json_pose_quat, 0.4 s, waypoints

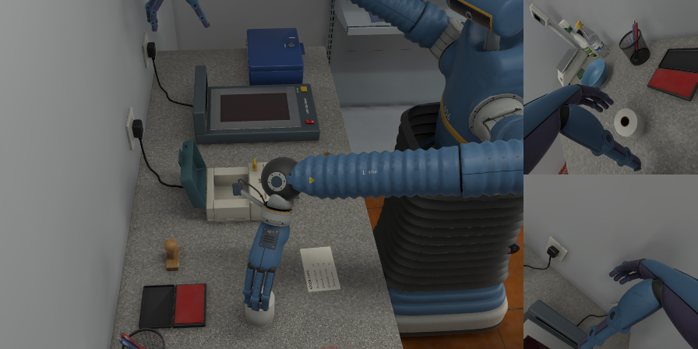R 904 -35 345, 0 0 -100, 100 0 0, 116, tips 15 -27 139, 23 111 142, 6 111 142, -11 111 137. L 720 631 108, -2 -5 -100, -34 -94 6, 106, tips 15 19 142, 23 -102 142, 6 -102 142, -10 -103 137. Camera 759 1331 1073, -4 -73 -69, -100 5 0
{"right": {"position": [0.904, -0.035, 0.345], "rotation": [0.000, 0.707, 0.707, -0.001], "gripper": 0.116, "thumb": [0.015, -0.027, 0.139], "index": [0.023, 0.111, 0.142], "middle": [0.006, 0.111, 0.142], "ring": [-0.011, 0.111, 0.137]}, "left": {"position": [0.720, 0.631, 0.108], "rotation": [0.028, 0.985, -0.173, -0.004], "gripper": 0.106, "thumb": [0.015, 0.019, 0.142], "index": [0.023, -0.102, 0.142], "middle": [0.006, -0.102, 0.142], "ring": [-0.010, -0.103, 0.137]}}

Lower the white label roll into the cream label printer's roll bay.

{"left": {"position": [0.720, 0.634, 0.064], "rotation": [0.024, 0.985, -0.173, -0.005]}}
